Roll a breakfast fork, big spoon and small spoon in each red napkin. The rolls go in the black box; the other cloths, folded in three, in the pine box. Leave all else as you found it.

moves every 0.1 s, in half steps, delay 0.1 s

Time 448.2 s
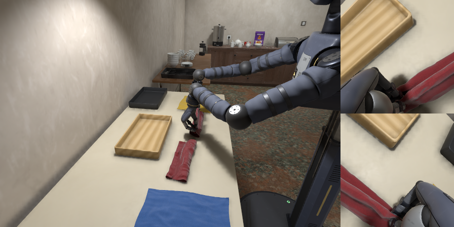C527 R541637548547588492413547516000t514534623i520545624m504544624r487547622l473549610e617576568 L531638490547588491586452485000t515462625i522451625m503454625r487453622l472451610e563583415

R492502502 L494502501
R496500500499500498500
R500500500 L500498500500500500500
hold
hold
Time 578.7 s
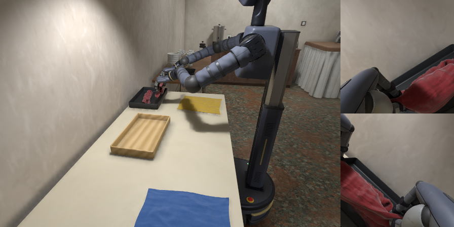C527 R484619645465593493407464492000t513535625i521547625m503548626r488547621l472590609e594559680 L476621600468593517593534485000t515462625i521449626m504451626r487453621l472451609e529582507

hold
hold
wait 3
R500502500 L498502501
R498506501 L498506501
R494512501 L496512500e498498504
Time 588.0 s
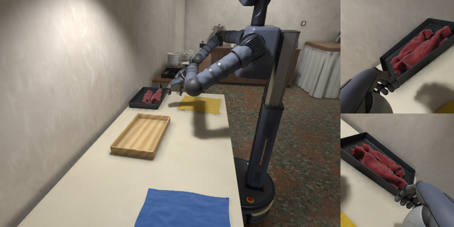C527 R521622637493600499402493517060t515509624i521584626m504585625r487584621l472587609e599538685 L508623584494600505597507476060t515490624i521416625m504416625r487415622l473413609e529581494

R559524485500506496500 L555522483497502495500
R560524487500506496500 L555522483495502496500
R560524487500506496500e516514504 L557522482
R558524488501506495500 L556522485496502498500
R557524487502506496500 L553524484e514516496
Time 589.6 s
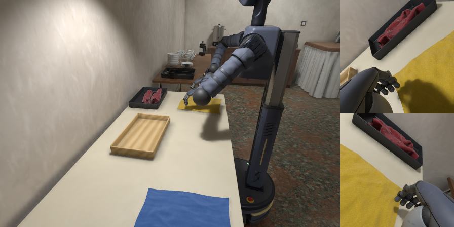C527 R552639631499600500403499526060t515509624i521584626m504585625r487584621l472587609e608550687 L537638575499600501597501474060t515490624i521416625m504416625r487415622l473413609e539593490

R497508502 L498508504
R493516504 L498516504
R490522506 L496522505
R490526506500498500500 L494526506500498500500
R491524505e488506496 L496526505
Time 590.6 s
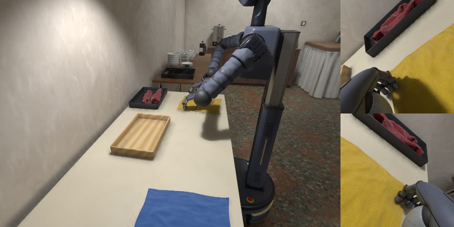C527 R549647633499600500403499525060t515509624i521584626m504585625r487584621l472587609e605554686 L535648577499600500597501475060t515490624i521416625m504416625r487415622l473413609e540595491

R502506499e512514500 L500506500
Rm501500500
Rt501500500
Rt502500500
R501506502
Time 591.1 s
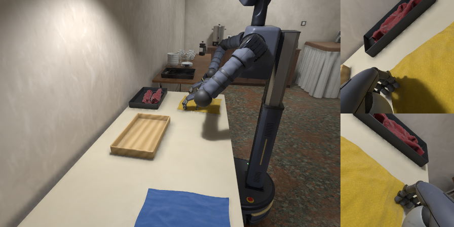C527 R549648632499600500403499525060t514509624i521584626m504584625r487584621l472587609e607556686 L535648577499600501597501475060t515491624i521416625m504416625r487415622l473413609e541595491

Rt502504500i500496500m500496500r500496500l500495500 Lt500495500i500505500m500504500r500504500l500504500
Rt501505500i500495500m500495500r500495500l500494500 Lt500494500m500505500r500505500l500505500
Ri500495500r500495500l500495500 Li500506500r500505500l500505500
Rt501505500i500495500m500495500r500495500l500495500 Lt501495500i500505500m500505500r500505500l500505500
Rt501505500i500495500m500495500r500495500l500494500 L499506498t501495500i500505500m500505500r500505500l500505500
Ri500495500r500495500 Li500505500m500505500r500505500l500505500
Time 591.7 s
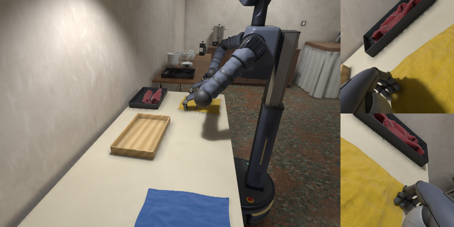C527 R549648632499600500403499525052t514511624i521579626m504579625r487579621l472581609e607556686 L535648577499600501597501475051t514487624i521422625m504420625r487421622l473419609e541595491

Rt501505500i500495500m500495500r500495500l500495500 Lt501495500i500504500m500505500r500505500l500505500
Rt500505500i500494500m500496500r500495500l500494500 Li500504500m500505500r500505500l500505500
Ri500494500m500496501r500495500 Lt500495500i500504500m500504500r500505500l500505500
Rt500505501i500494500m500496501r500495500l500495500 Lt500495500i500504500m500504500r500505500l500505500
Rt500505500i500494500m500495500r500495500l501495500 Lt500495500i500504500m500504500r500505500l500505500
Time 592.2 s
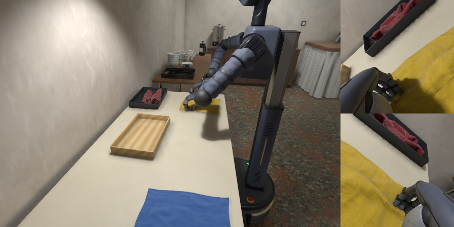C527 R549648632499600500403499525041t515516624i521571626m504573625r487571621l472571609e607556686 L535648577499600501597501475040t515484624i521429625m504428625r487429622l473427609e541595491

Rt501505500i500494500m500495500r500495500l501495500 Lt501495500i500504500m500504500r500505500l500505500
Rt501506500i500494500m500495500r500495500l500495500 Lt501495500i500504500m500504500r500505500l500505500
Rt501506500i500494500m500495500r500495500l500495500 Lt501494500i500504500m500504500r500505500l500505500
Rt500506500i500494500m500495500r500495500l500495500 Li500504500m500504500r500505500l500505500
Rt500507500i500493500m500495500r500495500l500495500 Lt500494500i500504500m500504500r500505500l500505500
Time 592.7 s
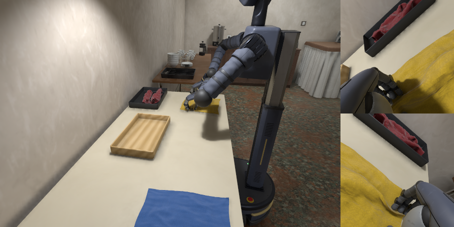C527 R549648632499600500403499525028t515520625i521562626m504565625r487563621l472564609e607556686 L535648577499600501597501475030t515480624i521435625m504434625r487436622l472435609e541595491

Rt500507500i500493500m500495500r500495500l500495500 Lt500494500i500504500m500504500r500505500l500505500
Rt500507500i500493499m500495500r500495500l500495500 Lt500494500i500504500m500504500r500506500l500505500
Rt500508500i500492499m500495500r500495500l500495500 Lt501494500i500504500m500504500r500506500l500505500
Rt501504499i500492498m500495499r500495500l500495500 Lt501494500i500504500m500504500r500506500l500505500
Ri500493498m500495500r500495500l500495500 Lt501493500i500504500m500504500r500506500l500505500
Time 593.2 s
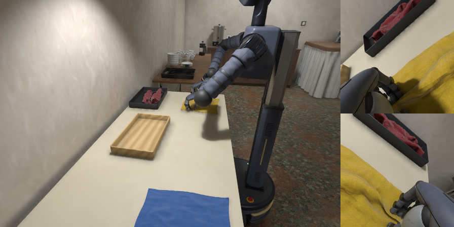C527 R549648632499600500403499525014t514526625i521553626m504557625r487555622l472556609e607556686 L535648577499600501597501475018t514474625i521441625m504440625r487445622l472443609e541595491

Rm500495500r500495500l500495500 Lt500493500i500505500m500504500r500506500l500506500
Rr500495500 Lt500493500i500505500m500504500
Rm500495500 Lt500493500i500505500m500504500
Rl501499500 Lt500493499i500505499m500505500
Rt501507499i499500500m499500500 Lt500493500i500506499
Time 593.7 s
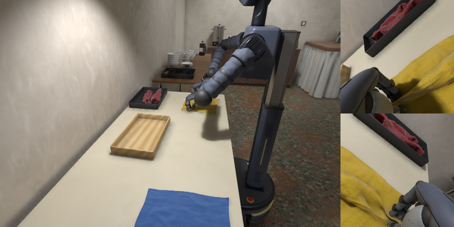C527 R549648632499600500403499525006t515527624i521547624m504550625r487548622l472550609e607556686 L535648577499600501597501475004t515466625i521447626m504446625r487452622l472450609e541595491

Rt502518496i499494498m500499498 Lt500497499m500505500
Rt503528491i498489495m500496497 Lt500496499i499504499m500503500
Rt503528490i498487494m501494497 Lt501484495i498508497m500504498
Rt503526489i499486493m501493497 Lt503474491i498513495m501505497
Ri500485493 Lt504466485i498517492m501507495
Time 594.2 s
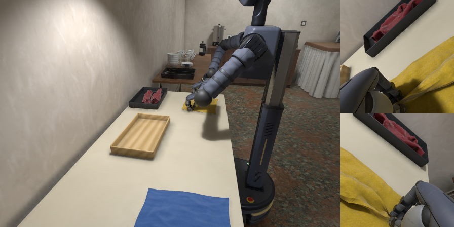C527 R549648632499600500403499525000t515535623i519547625m504548624r487547622l473549609e607556686 L535648577499600501597501475000t515465625i521449626m504451625r487453622l472451609e541595491

Rt503526489m500492496 Lm501508496
hold
Rm500491496
Rt503527489
Lt504470486
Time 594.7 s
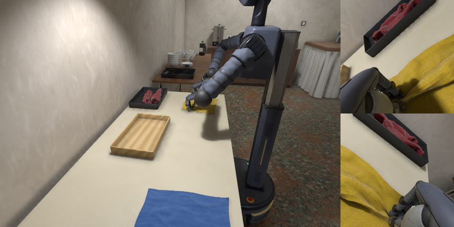C527 R549648632498600500403498525000t516535623i521547625m504548624r487547622l473549609e607556686 L535648577499600501597501475000t515461625i523449626m504450625r487453622l472451609e541595491

hold
Rm500491496
hold
hold
Rt503527488
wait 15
R501504502 L499504498
R501502502 L499500498
R502498503 L499496498
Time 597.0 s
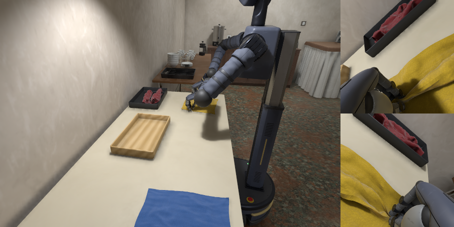C527 R549648632499600500403498525000t516536624i521548625m503546625r487547622l473549609e607556686 L535648577499600501597501475000t515461625i523449626m504450625r487453622l472451609e541595491

R502492503 L499490498
R501486502 L499484498
R500482500 L499482498
R500480500 L499480498
R500478500 L496478498
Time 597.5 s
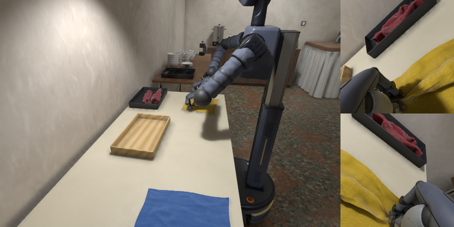C527 R549645633499600500403499525000t516537623i521548625m503546625r487547622l473549609e608555686 L535645577499600501597501475000t515461625i523449626m504450625r487453622l472451609e540594491

R498474501 L495472499
R496468500 L496468500
R496466500 L497466499e487488506
R496466500 L496466500e485486507
R495466499 L495466499
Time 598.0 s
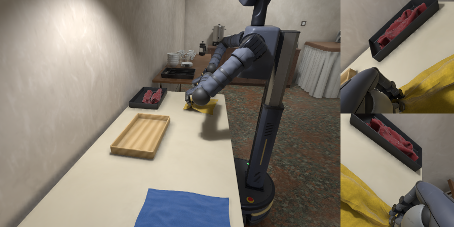C527 R548637633499600500403499525000t516537623i521548625m503546625r487547622l473549609e610551688 L534637576499600501597501475000t515461625i523449626m504450625r487453622l472451609e538592491

R495466499e500478504 L495466499
R490464499 L490464499
R486462499 L485462498
R477458497 L476458496
R472458496 L469456495
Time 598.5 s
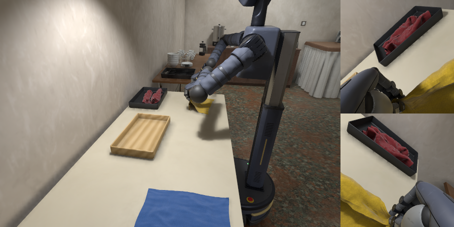C527 R546628633499600500403499525000t516537623i521548625m503546625r487547622l473549609e610546689 L532628576499600501597501475000t515461625i523449626m504450625r487453622l472451609e535589492

R466456495 L466456497
R465454496 L465454496e480470498
R465454496 L464454494e479468496
R465456496 L464454494e481470495
R464456494 L464454494
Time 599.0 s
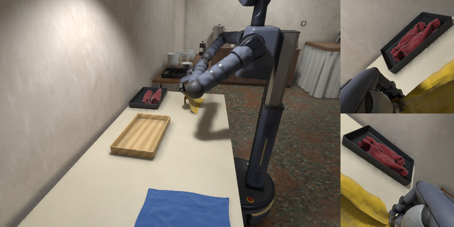C527 R538616631499600500403499525000t516537623i521548625m503546625r487547622l473549609e606540688 L523616575499600500597501475000t515461625i523449626m504450625r487453622l472451609e530582491

R462454495e474472492 L462454495
R464456494e476470491 L462456495e492484498
R463458492 L462460490e487474494
R460462487501500502500 L460466487499500503500
R456466485 L455468483
